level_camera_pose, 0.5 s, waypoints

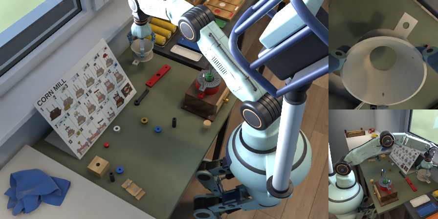R -101 1066 1227, -1 100 1, 90 1 -44, 88, tips 0 -55 147, 44 25 147, -44 25 147. Base. Camera 1190, 0 78 62, 100 0 0
R475767557499600501590501456088t500500500i500500500m500500500 B500500500

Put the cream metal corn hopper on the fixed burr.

R475758557500600500590500456073t500509500i487492498m513492498
